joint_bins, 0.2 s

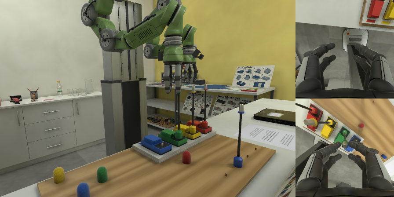R joints -6 -53 83 75 131 133 -162, 366 -165 985, 0 1 -100, 49 -87 0, 17, tips 18 -17 147, 18 17 147, -18 17 146, -18 -17 146. L joints -8 -66 52 123 54 -140 150, 221 180 993, 0 0 -100, -4 -100 0, 49, tips 18 33 147, 18 -32 147, -18 -32 147, -18 32 147. Torso joints 833. Base. Camera 727 -676 1057, -68 71 -17, 72 69 -3

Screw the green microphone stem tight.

128 128 128 128 128 128 127 35 128 128 128 128 128 128 128 128 128 128 128 128 128 128 128 128 128 128 128 100 128 128 128 128 128 128 128 128 128 128 128 128 128 128 128 128
